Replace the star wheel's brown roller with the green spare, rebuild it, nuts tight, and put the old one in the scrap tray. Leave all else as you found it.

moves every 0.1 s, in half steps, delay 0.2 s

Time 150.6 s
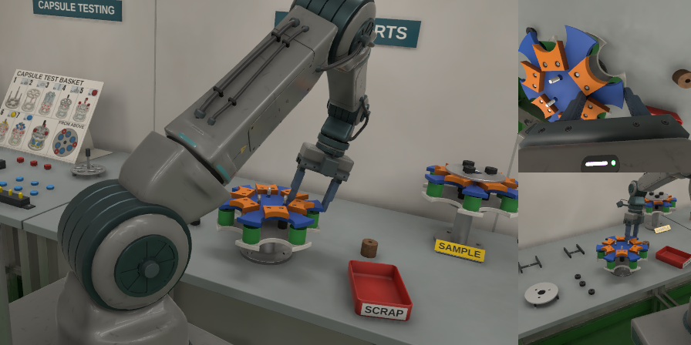C517 R535590477474597497596526512068e524495404

R500508500
R500510500
R500512500
R500500500500500500500
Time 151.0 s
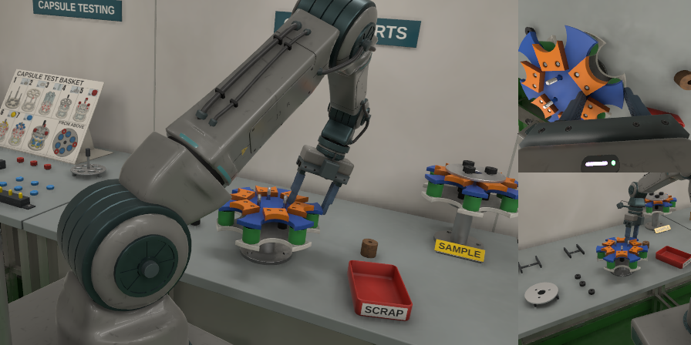C517 R535591477473596496595527511068e525496405

hold
hold
hold
hold
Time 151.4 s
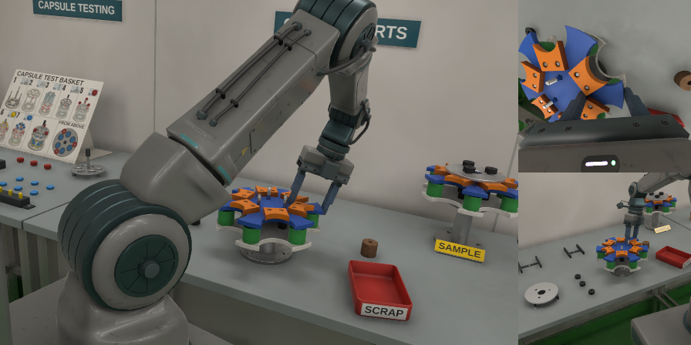C517 R535591477473596497596527512068e525496405

hold
hold
R500500498500500500514
hold
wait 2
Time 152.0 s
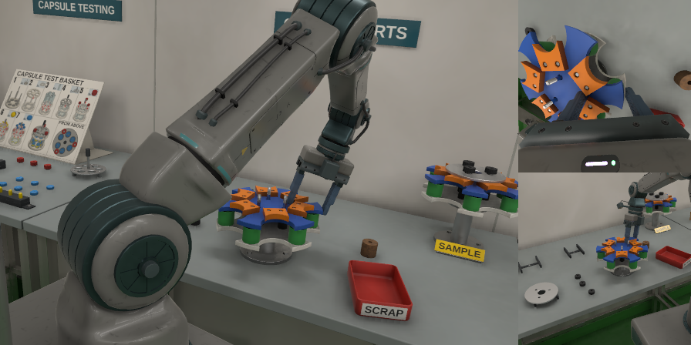C517 R535591477473596497596527512082e525496404

hold
R500488500
R500470500
R500450500
R498436500500500500488
